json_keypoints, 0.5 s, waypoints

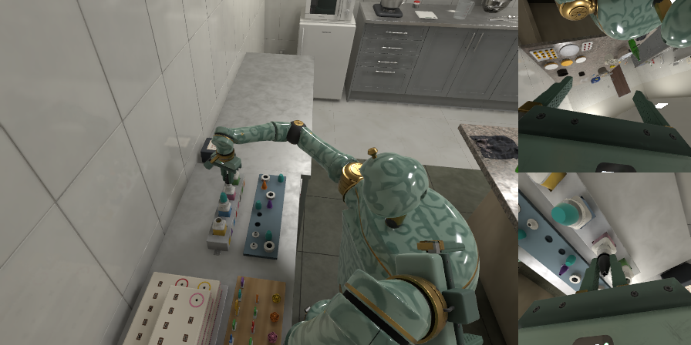R 514 -457 977, 0 0 -100, 80 -60 0, 20. L 183 264 1436, -84 -25 -48, -5 -84 54, 110. Base. Camera 483 421 1846, -8 -72 -69, -99 11 0
{"right": {"points": [514.9, -456.8, 1096.7, 498.6, -445.2, 976.7, 530.4, -469.1, 976.6]}, "left": {"points": [283.6, 294.7, 1493.7, 179.4, 209.6, 1471.0, 186.5, 318.9, 1400.9]}, "base": [0.0, 0.0, 0.000]}

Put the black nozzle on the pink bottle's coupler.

{"right": {"points": [514.1, -457.5, 1077.2, 499.9, -446.1, 957.2, 529.1, -468.0, 957.2]}}
